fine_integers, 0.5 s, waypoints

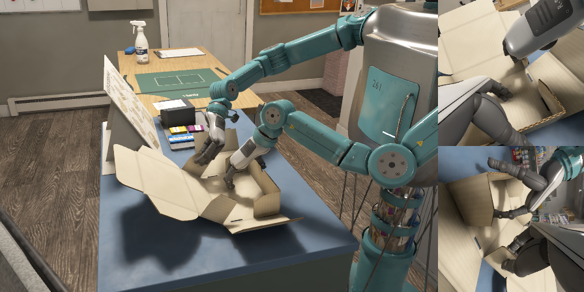R 619 -117 912, 60 4 -80, -4 100 2, 0, tips 13 38 124, 22 51 124, 3 51 125. L 503 -52 885, -24 -35 -90, -94 -16 31, 91, tips 14 9 124, 21 -96 126, 6 -97 125. Base. Camera 808 801 1430, -23 -86 -45, -97 26 0
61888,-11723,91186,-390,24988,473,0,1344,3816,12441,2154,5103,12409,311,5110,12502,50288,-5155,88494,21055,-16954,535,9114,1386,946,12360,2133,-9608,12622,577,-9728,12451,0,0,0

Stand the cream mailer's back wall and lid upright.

59000,-11903,89467,-334,24024,509,0,1811,5706,11748,1998,4352,12023,413,4414,12206,50237,-5015,87766,20978,-16785,249,8075,1470,677,12505,2138,-9884,12620,383,-10068,12550,-4,1,0
